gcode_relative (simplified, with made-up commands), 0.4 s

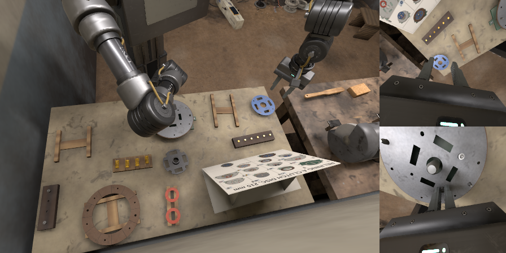R 241 -131 60, 0 0 -100, 22 -98 0, 10. L 549 200 309, 0 0 -100, -97 -22 0, 43. Base. Camera 672 -391 878, -31 34 -89, 61 79 9

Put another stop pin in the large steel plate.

T1 G91 G1 X-0.1 Y-0.1 Z-4.1 A0.0 B0.0 C0.0 S0.3
